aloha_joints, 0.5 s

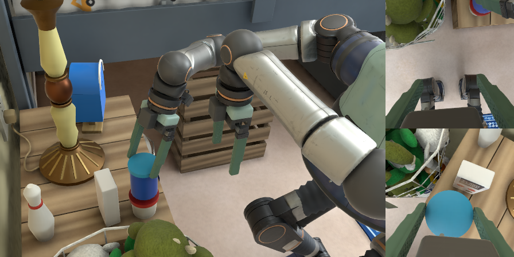R joints 70 31 -58 92 62 -91 26, 554 -131 171, 34 16 -93, 42 -91 0, 70. L joints 105 7 -85 83 104 -98 78, 410 -25 265, 0 0 -100, 0 -100 0, 80. Torso joints 115. Camera 684 476 805, -28 -71 -65, -95 32 6
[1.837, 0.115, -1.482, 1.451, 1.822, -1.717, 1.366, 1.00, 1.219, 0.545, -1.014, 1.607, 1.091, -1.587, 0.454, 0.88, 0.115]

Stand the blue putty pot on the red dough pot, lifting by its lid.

[1.837, 0.116, -1.482, 1.452, 1.822, -1.717, 1.366, 1.00, 1.197, 0.548, -1.022, 1.603, 1.076, -1.562, 0.448, 0.80, 0.115]
